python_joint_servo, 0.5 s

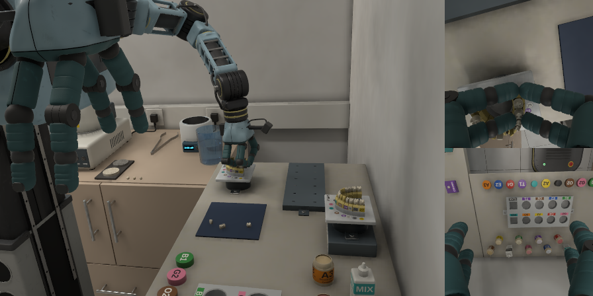R joints 20 106 -1 124 -67 96 123, 341 -359 375, 0 0 -100, 0 100 0, 112, tips 19 -66 131, 19 66 131, -19 66 131, -19 -66 131. L joints 70 73 -107 124 -120 62 -44, 346 272 64, 7 -2 -100, -23 -97 0, 0, tips 19 7 108, 19 -8 109, -19 -10 109, -19 10 109. Torso joints 832. Base. Camera 541 -655 489, -24 90 -36, 97 23 -8
right.servo_j([0.341, 1.856, -0.026, 2.169, -1.161, 1.678, 2.139])
right.gripper.move(0.112)
right.move_thumb(0.019, -0.066, 0.131)
right.move_index(0.019, 0.066, 0.131)
right.move_middle(-0.019, 0.066, 0.131)
right.move_ring(-0.019, -0.066, 0.131)
left.servo_j([1.228, 1.279, -1.872, 2.170, -2.100, 1.075, -0.760])
left.gripper.move(0.000)
left.move_thumb(0.019, 0.007, 0.108)
left.move_index(0.019, -0.008, 0.109)
left.move_middle(-0.019, -0.010, 0.109)
left.move_ring(-0.019, 0.010, 0.109)
torso.move(0.832)
base.move(0.000, 0.000, 0.000)

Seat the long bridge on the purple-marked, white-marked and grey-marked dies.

left.servo_j([1.216, 1.271, -1.877, 2.158, -2.112, 1.063, -0.754])
left.move_index(0.019, -0.007, 0.108)
left.move_middle(-0.019, -0.009, 0.108)
left.move_ring(-0.019, 0.009, 0.108)
